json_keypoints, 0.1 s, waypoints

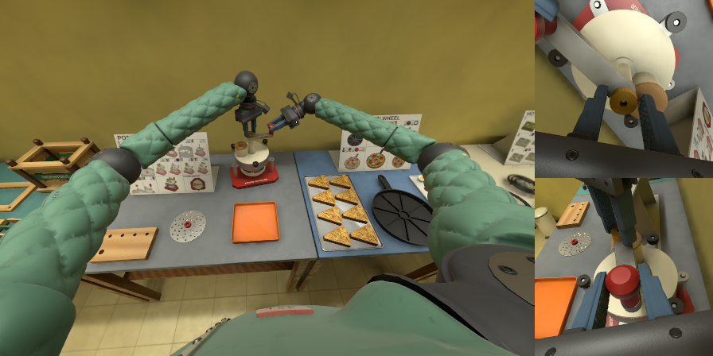R 844 -216 282, -2 91 -42, 100 2 0, 31. L 842 -116 271, 0 0 -100, -55 84 0, 34. Base. Head -14 47. Camera 144 -24 738, 65 -16 -74, -24 -97 0
{"right": {"points": [845.5, -324.4, 332.2, 818.0, -216.0, 281.8, 869.2, -215.1, 281.8]}, "left": {"points": [842.2, -116.6, 390.7, 826.9, -93.7, 270.8, 856.8, -139.0, 270.6]}, "base": [0.0, 0.0, 0.000], "head": [-0.243, 0.828]}

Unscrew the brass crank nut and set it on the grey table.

{"right": {"points": [843.5, -324.5, 333.1, 818.5, -215.9, 282.1, 868.0, -215.8, 282.1]}, "left": {"points": [842.2, -117.5, 391.5, 839.6, -89.9, 271.7, 844.5, -143.9, 271.4]}, "base": [0.3, -0.3, 0.000]}
